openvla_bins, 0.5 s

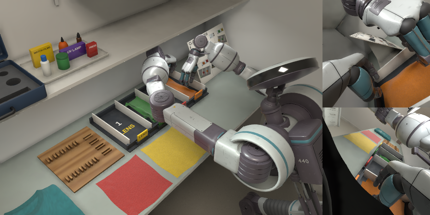R 169 -156 1837, 0 77 64, -66 48 -57, 27, tips 22 34 153, 30 82 154, 6 81 154. L 47 -227 1919, -5 57 82, -66 60 -46, 27, tips 21 -34 153, 30 -81 155, 6 -81 155. Base. Camera 1131, 2 -78 -63

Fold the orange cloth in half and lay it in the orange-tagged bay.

126 125 123 120 123 134 57 128 128 128 128 128 128 128 128 128 126 126 122 124 126 130 58 128 128 128 128 128 128 128 128 128 128 128 128
